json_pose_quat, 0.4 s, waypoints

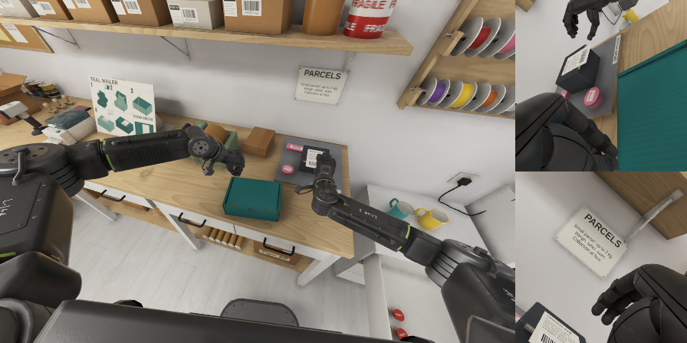R 613 -179 1001, 74 -10 -67, 66 -13 74, 28, tips 12 19 104, 18 60 105, 3 59 105, -11 60 102, -23 61 92. L 531 124 1005, 6 3 -100, -45 89 0, 0, tips 13 -34 105, 18 -43 106, 3 -42 106, -11 -42 102, -23 -44 92. Base. Head 6 49. Camera 132 8 1483, 65 6 -75, 10 -100 0
{"right": {"position": [0.613, -0.179, 1.001], "rotation": [0.301, 0.700, 0.586, 0.275], "gripper": 0.028, "thumb": [0.012, 0.019, 0.104], "index": [0.018, 0.060, 0.105], "middle": [0.003, 0.059, 0.105], "ring": [-0.011, 0.060, 0.102], "little": [-0.023, 0.061, 0.092]}, "left": {"position": [0.531, 0.124, 1.005], "rotation": [0.035, -0.230, 0.972, 0.007], "gripper": 0.000, "thumb": [0.013, -0.034, 0.105], "index": [0.018, -0.043, 0.106], "middle": [0.003, -0.042, 0.106], "ring": [-0.011, -0.042, 0.102], "little": [-0.023, -0.044, 0.092]}, "base": [0.000, 0.000, 0.000], "head": [0.098, 0.851]}

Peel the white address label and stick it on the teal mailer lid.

{"right": {"position": [0.612, -0.179, 0.987], "rotation": [0.321, 0.697, 0.581, 0.271], "index": [0.018, 0.060, 0.106], "middle": [0.003, 0.059, 0.106], "little": [-0.024, 0.061, 0.092]}, "left": {"thumb": [0.013, -0.039, 0.103], "index": [0.017, -0.039, 0.105], "middle": [0.003, -0.040, 0.105]}}
